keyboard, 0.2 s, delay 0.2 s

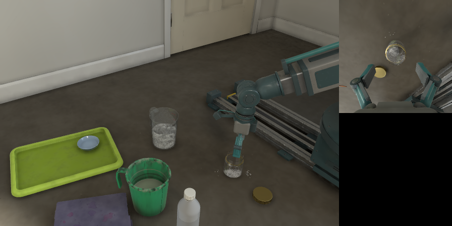R 260 741 874, -1 100 -1, 33 1 94, 96. Base. Camera 869, 0 56 83, 100 -1 0

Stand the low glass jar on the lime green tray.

> f3
